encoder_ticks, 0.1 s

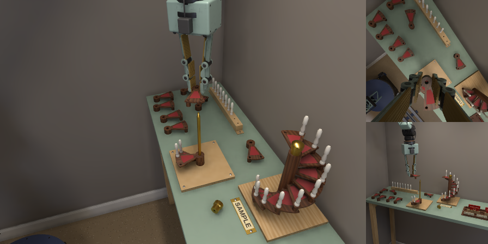R joints -2 45 88 -3 48 -40, 894 18 259, 0 -5 -100, 70 -71 3, 27. Torso joints 270. Base. Camera 696 -617 652, 17 76 -63, 96 -27 -7
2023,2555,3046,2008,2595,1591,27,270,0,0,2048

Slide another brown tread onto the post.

2063,2538,3051,2020,2613,1776,1,270,0,0,2048
